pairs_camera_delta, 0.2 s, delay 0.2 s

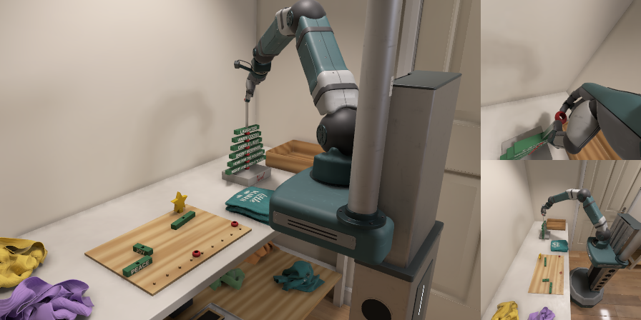R 25 -227 1556, -23 92 33, 3 -33 94, 9, tips 18 29 107, 18 63 108, 6 44 65. Base. Camera 1371, 0 -94 -33

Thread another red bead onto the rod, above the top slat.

position x=+0 y=+16 z=+6 grip=-4 thumb thumb_x=+0 thumb_y=+2 thumb_z=-1 index index_x=+0 index_y=-4 index_z=-1 middle middle_x=+0 middle_y=+0 middle_z=+0 | base forward=+0 left=+0 turn_left=+0.0
